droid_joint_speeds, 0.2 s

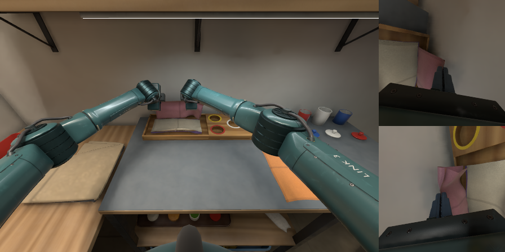R joints 83 -4 -85 36 -141 51 146, 762 -10 136, 79 -1 -61, -61 -1 -79, 2. L joints 76 18 -73 57 -145 53 137, 762 150 133, 79 1 -61, 61 -1 79, 2. Torso joints 400. Base. Head 0 38. Camera 116 0 481, 79 0 -61, 0 -100 0

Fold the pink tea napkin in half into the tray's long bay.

[-0.08, 0.14, -0.05, 0.36, -0.09, 0.15, 0.22, 0.98, -0.11, 0.16, -0.02, 0.31, -0.06, 0.11, 0.11, 0.99, 0.000, 0.000, 0.000, 0.00, 0.00, 0.00]
